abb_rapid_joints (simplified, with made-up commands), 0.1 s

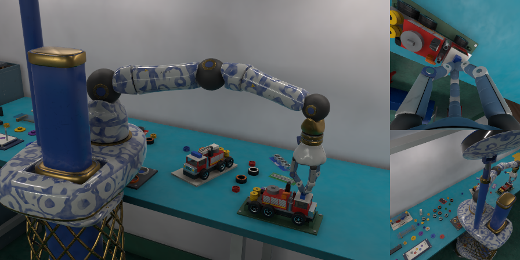R joints 72 77 -57 42 56 79 -11, 71 -642 113, 0 -1 -100, -10 -99 1, 0, tips 0 -8 147, 7 3 146, -5 3 146. Torso joints 586. Base. Camera -1096 -694 757, 87 30 -39, 33 -94 2
MoveAbsJ [71.9,76.9,-56.6,41.8,55.8,78.7,-10.5], v10, fine, tool0;
g_MoveTo 0.0;
Set_thumb [0.0,-8.0,147.2];
Set_index [6.7,2.8,146.0];
Set_middle [-5.5,2.5,146.1];
Set_torso [586.1];
Set_base [0.0,0.0,0.0];

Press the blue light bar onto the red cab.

MoveAbsJ [72.3,77.9,-56.2,41.0,55.9,78.8,-10.1], v80, fine, tool0;
g_MoveTo 4.9;
Set_thumb [0.0,5.2,140.1];
Set_index [-8.1,-4.8,137.3];
Set_middle [10.2,-5.8,137.0];
Set_torso [584.5];
